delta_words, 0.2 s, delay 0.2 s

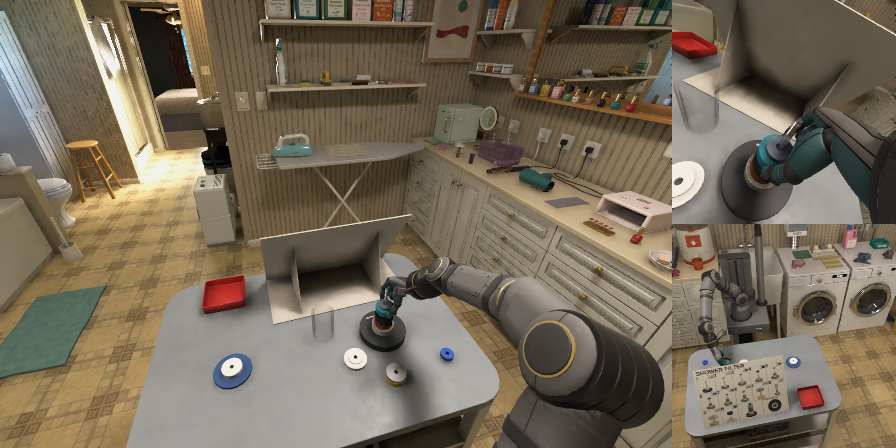R 127 575 553, -33 94 -8, -21 1 98, 28, tips 13 10 104, 12 65 105, 5 37 56. Base. Camera 1537, 0 51 86, 100 0 0

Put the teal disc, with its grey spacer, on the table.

R up 46 away 1 cw 1 close 15t501505500i501495499m500500500 B500500500
